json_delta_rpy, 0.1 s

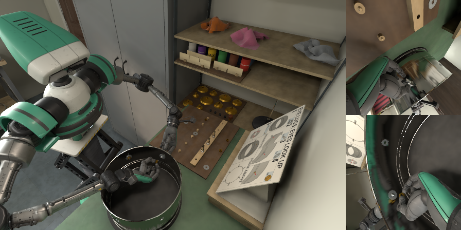R 440 -63 105, 19 98 -1, 58 -12 -80, 3, tips 19 33 107, 19 57 108, 6 45 63, -10 43 56, -22 42 51. L 462 8 104, -6 -97 23, -13 24 96, 11, tips 15 -29 124, 15 -66 125, 6 -43 74, -10 -40 66, -22 -39 60. Base. Camera 656 -499 833, -22 70 -68, 95 30 0

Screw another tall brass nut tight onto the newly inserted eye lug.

{"right": {"grip": 0.00}, "left": {"grip": 0.06}}
